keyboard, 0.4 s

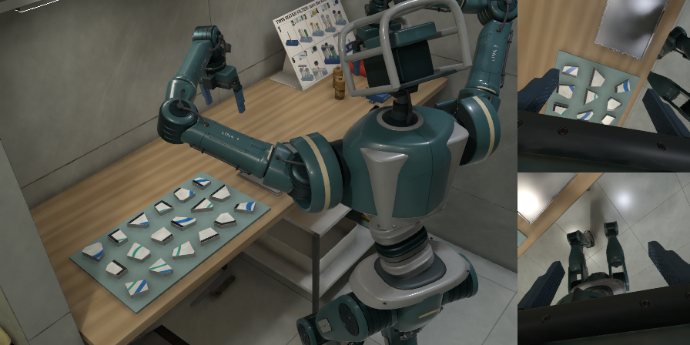R 284 659 1365, 0 100 0, 93 0 37, 110. L -141 745 1352, 12 99 8, 81 -5 -58, 110. Base. Camera 1033, -3 59 81, 100 6 0

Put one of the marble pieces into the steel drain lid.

L> a51 f39 s12 k4 q38 l3
